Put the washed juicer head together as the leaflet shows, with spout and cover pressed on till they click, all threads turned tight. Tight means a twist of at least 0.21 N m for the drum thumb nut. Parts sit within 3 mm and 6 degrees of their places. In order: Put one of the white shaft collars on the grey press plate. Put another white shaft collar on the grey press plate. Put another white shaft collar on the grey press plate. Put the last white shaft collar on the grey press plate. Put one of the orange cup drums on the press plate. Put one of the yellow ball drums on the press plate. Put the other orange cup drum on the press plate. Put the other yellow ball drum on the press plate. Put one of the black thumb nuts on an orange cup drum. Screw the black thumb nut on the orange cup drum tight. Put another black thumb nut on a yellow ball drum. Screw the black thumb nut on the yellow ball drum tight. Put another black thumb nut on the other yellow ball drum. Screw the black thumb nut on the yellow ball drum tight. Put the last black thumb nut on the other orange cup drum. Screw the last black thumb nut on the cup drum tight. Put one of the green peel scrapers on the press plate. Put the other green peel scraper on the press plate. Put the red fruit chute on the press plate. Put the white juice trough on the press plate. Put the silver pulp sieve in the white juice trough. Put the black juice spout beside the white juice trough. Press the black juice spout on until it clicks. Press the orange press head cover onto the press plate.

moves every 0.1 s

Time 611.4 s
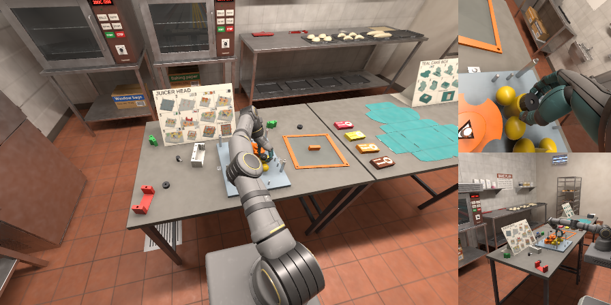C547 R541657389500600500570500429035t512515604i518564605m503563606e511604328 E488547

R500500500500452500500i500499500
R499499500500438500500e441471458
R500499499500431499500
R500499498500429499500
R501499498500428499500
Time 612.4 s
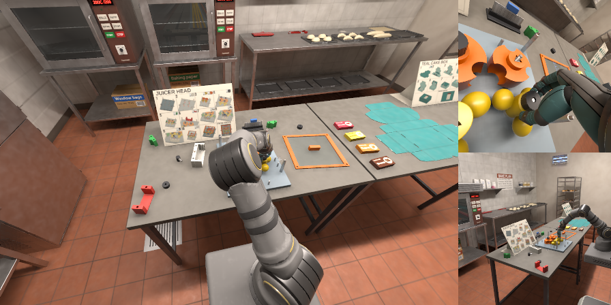C547 R542658388499600497556503583036t512515604i518565605m503563606e504569305 E488547

R498495501502449500500e585463494
R498494502502455500500i500497500e579477494
R499494501502457500500e576488495
R500495501502457500500i500497500m501499499e571496496
R500495501502457500500i500497500
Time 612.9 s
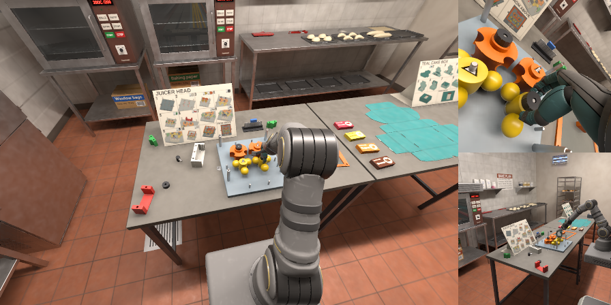C547 R541657388501600498498502600036t512515604i517564606m503564605e534559303 E488547

R499496501501452501500i500496500
R500497502501444501500
R500498502500436502500t500505500i500494500m500495501
R501498501500431502500i500494500m500491501
R502499500500441502500t500505500i500494500m500496500
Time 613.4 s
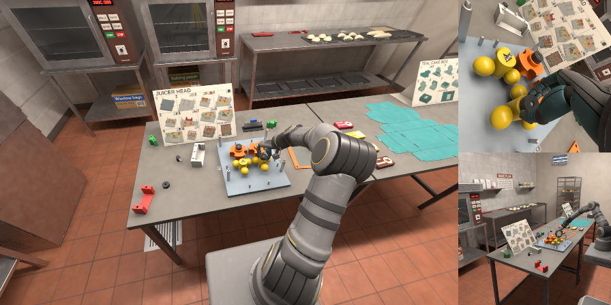C547 R540656388501600500427501569027t513518605i517557606m504557606e554566306 E488547

R503500499500461502500t501500500i500496500m500494500
R502501499500480501500t500512497i500492497m500497498
Rt500524492i500485494m500493497
Rt501532487i499478491m500491495
Rt501531488
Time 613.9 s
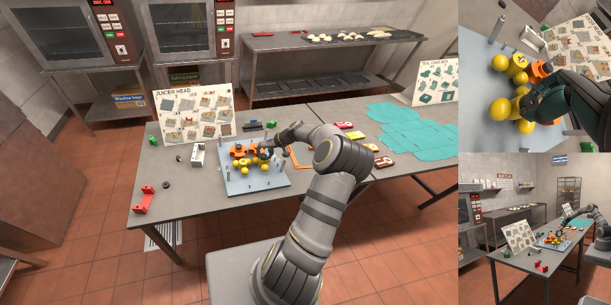C547 R541656388500600500413500549023t514521604i517557605m503556605e559572310 E488547

R500500500499512500500m500490496
R499500501500533500500t501527490i500479493m500491497
R500500501500554500500t501528489i500479492m501490497
R500501501500567499500t502530488i500479492
R501501501500567500500
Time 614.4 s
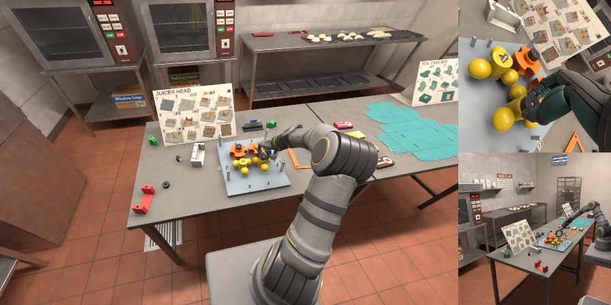C547 R540656388500600499450501586022t509521604i518554605m504557605e554565305 E488547

R502501501500559500500
R503501500501550500500
R503501500500545500500t511530488i498482493m500488495
R504501500500542500500e431500502
R504501500500542499500e426508502
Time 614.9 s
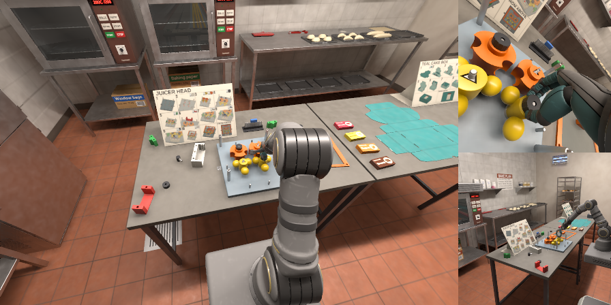C547 R540657388499600499513501599021t505522603i520553605m505559605e533559303 E488547

R504501500500542499500t514529489m499486495e422518502
R505501500500544499500e417529502
R505500499500546498500t516529489m499485495e417540502
R505499499500548498500e423548502
R505499498500541498500t517529488e441545502
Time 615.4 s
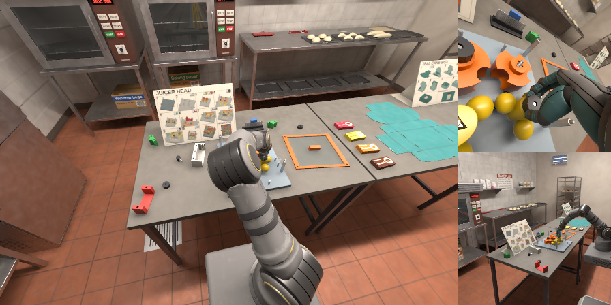C547 R541657389499600500565501576020t505522603i520551604m505559605e504569304 E488547

R505499497500528498500t518530487
R505499496
R505499496t520531487m498483493
Rt500527489i497484493m499484495
Rt493511496
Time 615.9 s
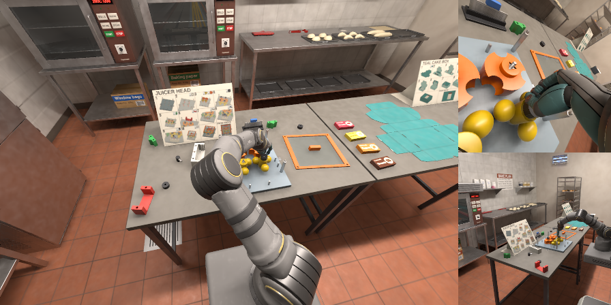C548 R540657390500600501577499564000t522543597i516547603m504556605e494577303 E488547

Rt492503500i499489496m500488497
Rt493498502i502491497m499490497
Rt493494503i502494498m499492498
Rt492493504i500496499m499493498
R504499491t491484505i500505501m500499499
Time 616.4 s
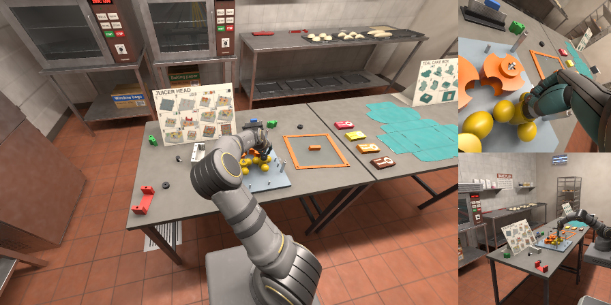C548 R540656390500600501577499563000t523542599i517547604m504556606e494577303 E488547

R504499491t490475506i500514501m500507499
Rt490471506i500517501m500509499
R503495492t487468506i500516500m500509499
R501486493t486465505i500508500m500505500
R496477494499498500500t484473502i500499500m500499500
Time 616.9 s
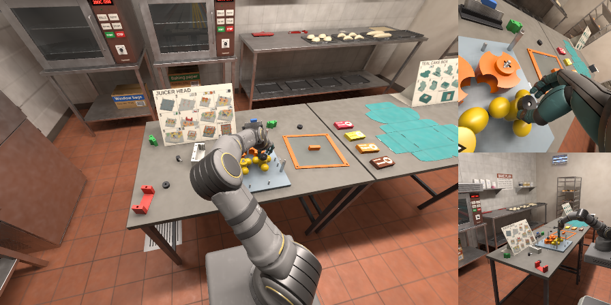C547 R541653389500600500578500563043t514510605i518566605m504566605e494576304 E488547

R486471495499495500500t493490499i500502500m500502500
R472476493500491500500t499502500i500502500
R455488489499486500500t503506500
R443498487500482500500t503506500
R435504486500479500500
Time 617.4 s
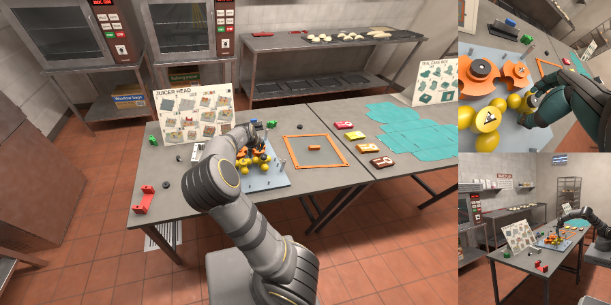C547 R527647385500600500567500574045t512510604i518567605m504568605e493571295 E488547

R432506485500478500500
R431507484499478500500
R431509484499478500500
R431510484500478501500
R432512484500478501500
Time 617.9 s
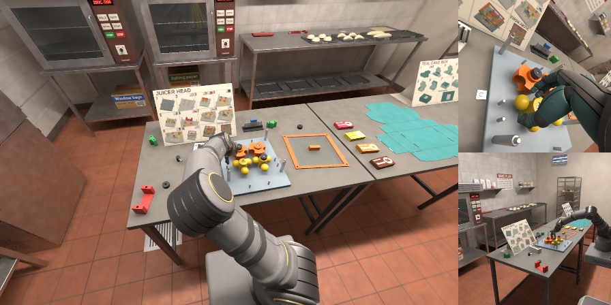C547 R500650379500600500542500591044t513511604i518567605m504568605e489569285 E488547

R432513484500478501500
R432514484500478500500
R432514484500478500500
R432515484500478500500
R432515484500478501500
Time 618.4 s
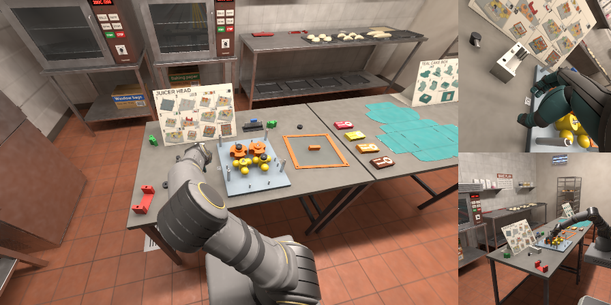C547 R473656373501600500514500599044t513511604i518567605m504568605e486570280 E488547

R432515485500478501500
R432515485500478501500
R433515485500478501500
R432514484500478501500
R433515484499478501500
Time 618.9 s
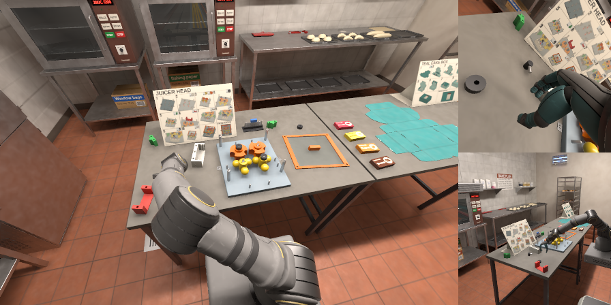C547 R446662367500600500484500599044t513511604i518567605m504568605e483574281 E488547

R434515485500479501500
R444518487500482501500
R459521490500486500500
R475520494
hold
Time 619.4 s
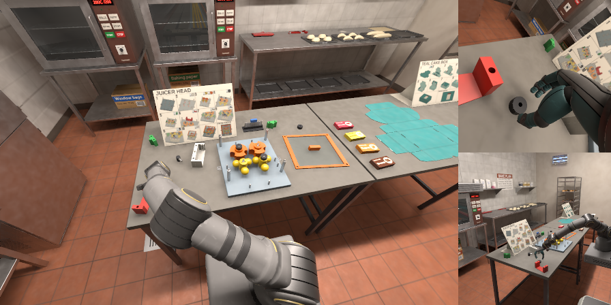C547 R427669363501600500464500593044t513511604i518567605m504568605e479582284 E488547

R496506499500498501500
hold
R501500500
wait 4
R502500501
hold
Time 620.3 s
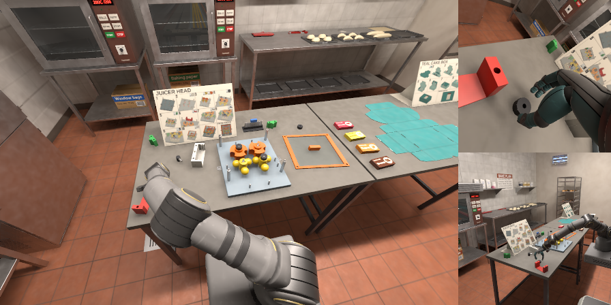C547 R427670362500600500463500593044t513511604i518567605m504568605e478583285 E488547

hold
hold
R501506500t500503500i500497500m500497500
R501512500t500505500i500495500m500495500
R501516500i500495500
R501516500t500504500i500495500m500495500
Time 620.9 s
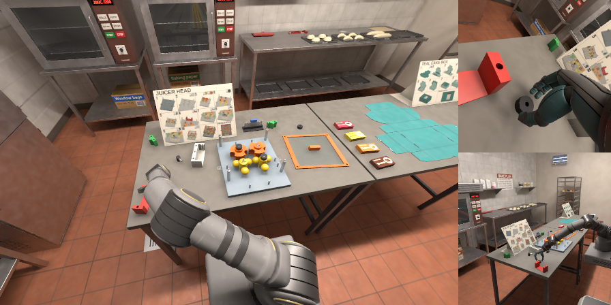C547 R427673362500600500463500593036t513515604i518563605m504564605e478584285 E488547

R501511500t500504500i500495500m500495500
Ri500495500m500495500
Rt500504500i500495500m500495500
Rt500504500i500495500m500495500
R501500501t500499500i500499500m500495500
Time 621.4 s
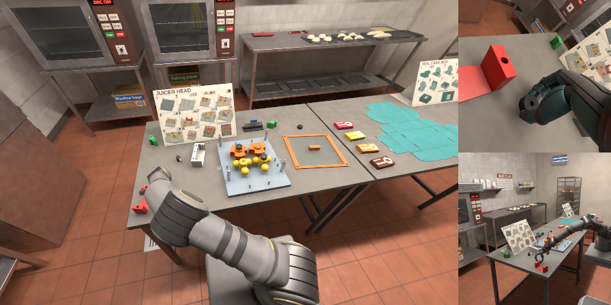C547 R427676362500600500463500593026t513518604i518557606m504557605e477586286 E488547

Rt500502500i500498500m500499500
Rt500507499i500496499m500499499
R501499500t501512498i500493498m500499499
R501493500t501510498i500495498
R500485500t501510498i499493498m500496499
R500480501
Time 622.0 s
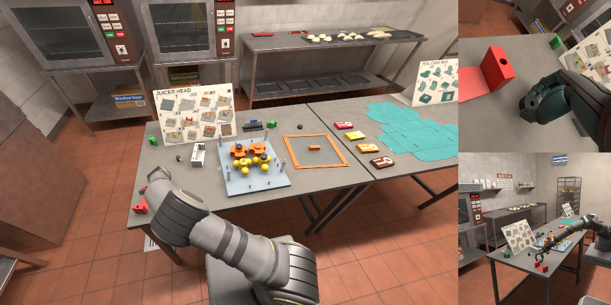C547 R427675362500600500463500593024t513519604i518556605m504557605e478585285 E488547

R501479501t500510498
R501485501
Rt500511498
R501496500
hold
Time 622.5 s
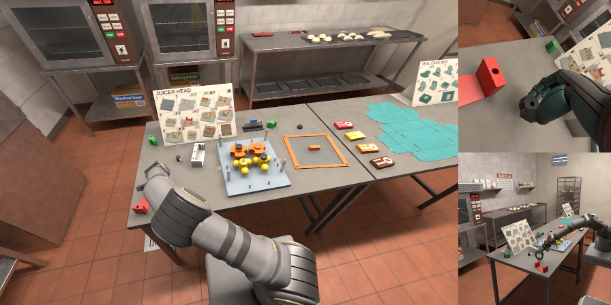C547 R427669363500600500463500593024t513519604i517556605m504556605e479582285 E488547

Rm500496498
hold
R501499502
R500497509499497500500
R502494518499493500500
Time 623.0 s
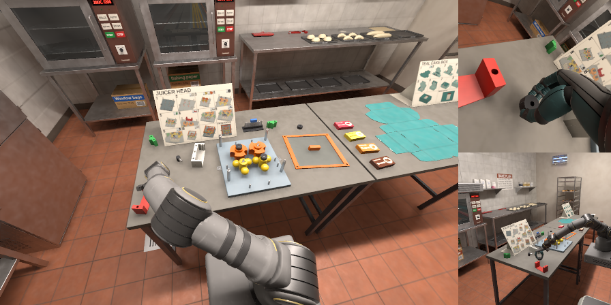C547 R427669363500600500463500593024t513519605i517556605m503556605e479582285 E488547

R518490526499488500500
R537487529500484500500
R556484527500481501500
R565482523500478501500
R570480518500477501500
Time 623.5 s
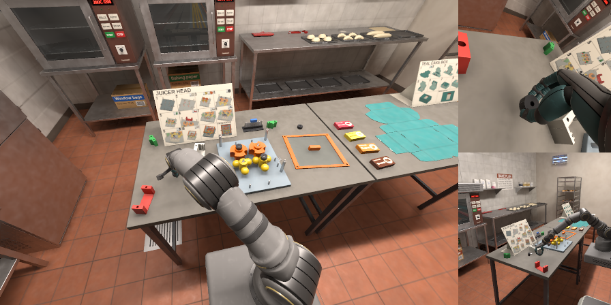C547 R441665373500600499445501583024t513519605i517556605m503556605e495573301 E488547

R571479515501477500500
R572478513501477500500e584482525
R573478512501477500500e581489517
R574479511500476501500e576494510
R575479511500476501500e569499505
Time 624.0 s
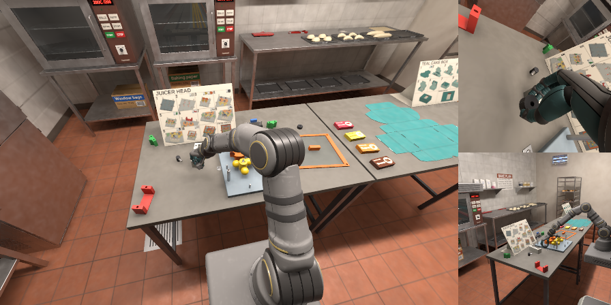C547 R468658378501600500422501563024t513519605i517556605m503556605e527565311 E488547

R575481510499477501500
R575481509499477501500
R575482508499477501500
R574482508500477500500
R572484507500478500500
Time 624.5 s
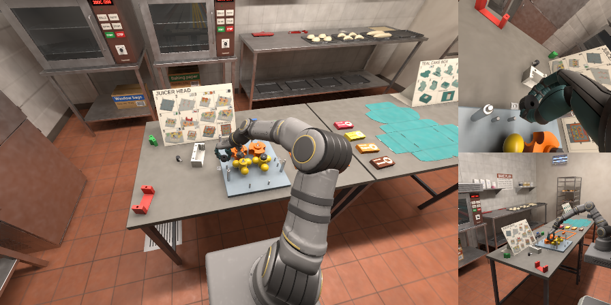C547 R497650381500600500406500535024t513519605i517556605m503556605e547567310 E488547

R566488507500480500500
R551500504499485500500
R535510503499489500500t499512497m500496499
R519513501
R509509501
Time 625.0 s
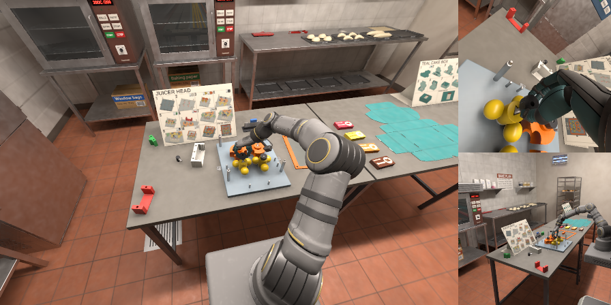C547 R516650383500600500401500515024t512519604i517556605m503556605e556572312 E488547

hold
hold
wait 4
R499500500
hold
hold
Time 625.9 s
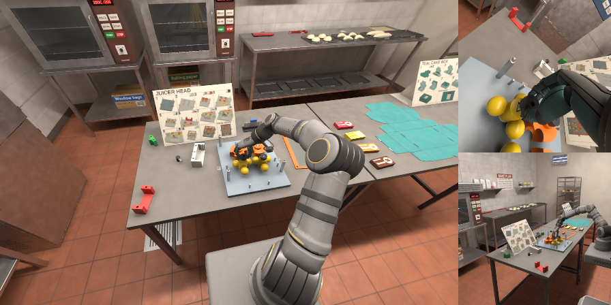C547 R516651383500600499401500515024t512520604i517556605m503557605e556572312 E488547

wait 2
R500500500t501511498
R500502499501500500500
R500505499
R500509499
R500511499
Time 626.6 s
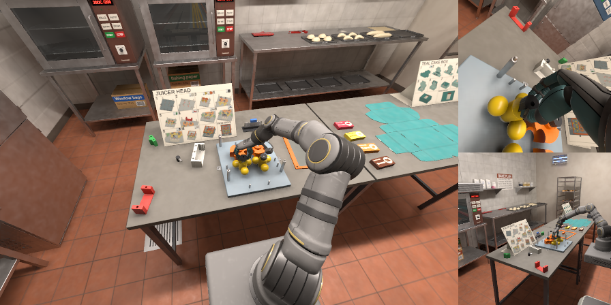C547 R516653383500600500401500515024t512519604i517556605m503557605e556573312 E488547

R500512500
R500509500
hold
hold
hold
R499501501500523500500t502514496i500492498
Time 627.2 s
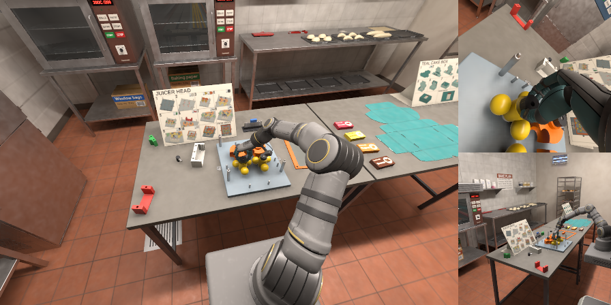C547 R516655383500600500401500515024t512519605i517556605m503556605e557574313 E488547

R499501501500545500500m501495498
R499501501500564500500t502515496
R499501501500570500500m500495499
R500501501500564500500m500496499
R501501501500555500500
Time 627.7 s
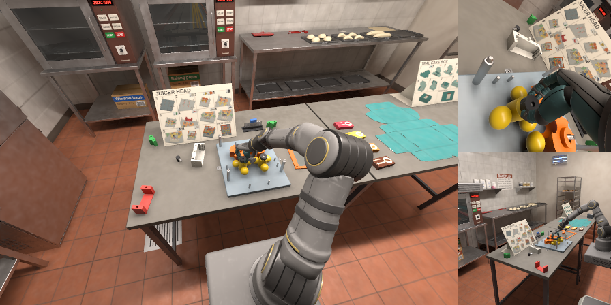C547 R516656383501600500435501576023t511519604i518555605m503556605e548562304 E488547

R501501501500547500500
R501501501500542500500
R501501501501539500500e441493490
R501501501501536500500
R501501501501535500500
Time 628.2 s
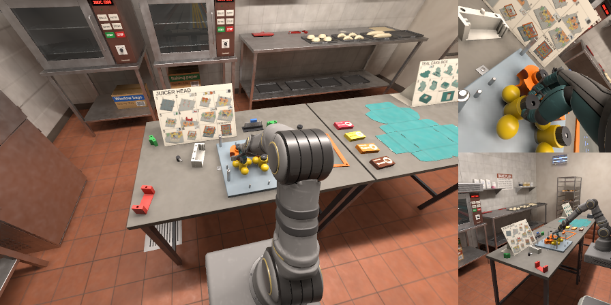C547 R516656384500600499488501599023t512520604i518556605m503557605e527557300 E488547

R501501501500534500500
R501501501500542500500e426520487
R502501501500552499500
R502500502501562498500t503513497i499491498m500493498
R502499502501569498500
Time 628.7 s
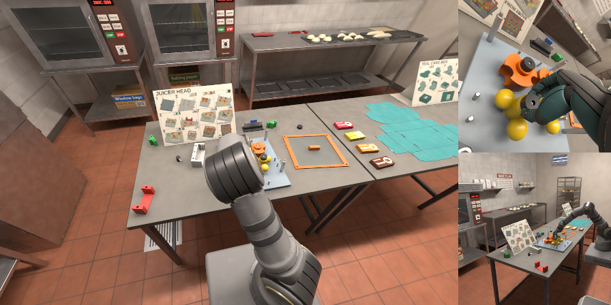C547 R517656384499600498545502589023t513520604i518556605m503557605e499565296 E488547

R502498501502573498500
R501499501502575498500
R501499500501576498500
R501500499500576498500
R502500499500576499500
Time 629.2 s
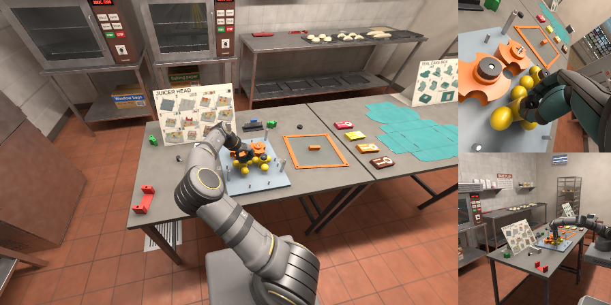C547 R517656384499600500599501511023t513520604i517555605m503556605e484589303 E488547

R502500498499576499500
R501500498499564499500
R500500498499542499500
R500500499499509500500t501507499i500496499m500497499
R499500500499474500500t499500500i500499500m500499500
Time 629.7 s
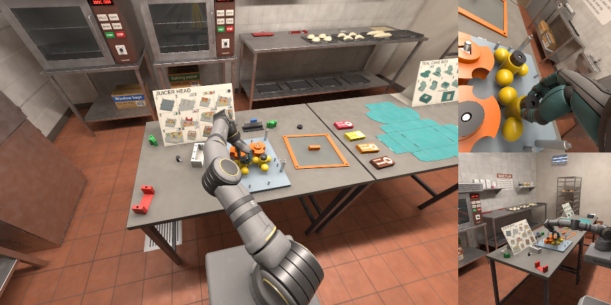C547 R517656384501600501581500441023t513520604i518556606m503557605e495600319 E488547

R499500501499448500500t500499500i500501500m500501500
R498500501500433500500t499498500i500501500m500502500
R499500501500426500500t500498500i500502500m500502500
R499500500500423499500t499497500i500502500m500502500
R499500499500423499500t499496500i500504500m500503500
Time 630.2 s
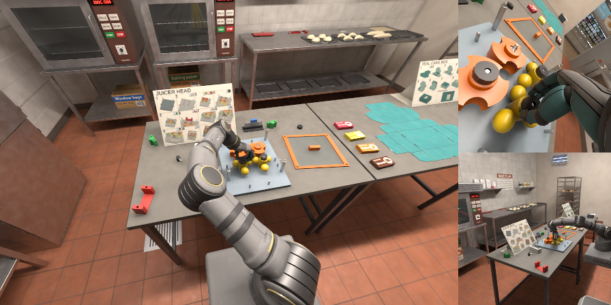C547 R517656385499600500598501518029t513517604i518559606m503560606e485587302 E488547

R498500498500423499500t500497500i500505500m500504500
R498501497500425499500t500499500
R498502498500429499500m501501499
R498501498501434500500
R498498500502444500500e580462510
